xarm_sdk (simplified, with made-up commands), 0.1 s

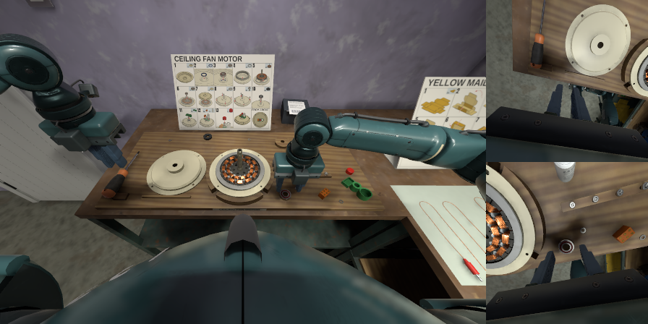R 367 -132 64, 0 0 -100, -1 -100 0, 48. L 366 303 176, 1 0 -100, 0 -100 0, 18. Base. Head 0 48. Camera 108 0 461, 67 0 -74, 0 -100 0
right.set_servo_cartesian([367.4, -132.4, 63.8, 180.0, -0.1, -0.5])
right.set_gripper_position(369)
left.set_servo_cartesian([365.9, 303.3, 175.5, -179.8, -0.5, -0.1])
left.set_gripper_position(137)
base.move(0.0, 0.0, 0.0)
head.move(0.0, 48.1)

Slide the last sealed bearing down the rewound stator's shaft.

right.set_servo_cartesian([367.4, -132.2, 61.0, 179.9, -0.1, -0.5])
left.set_servo_cartesian([365.9, 303.1, 175.5, -179.8, -0.4, -0.1])
base.move(0.2, -0.2, 0.0)
head.move(-0.1, 48.0)
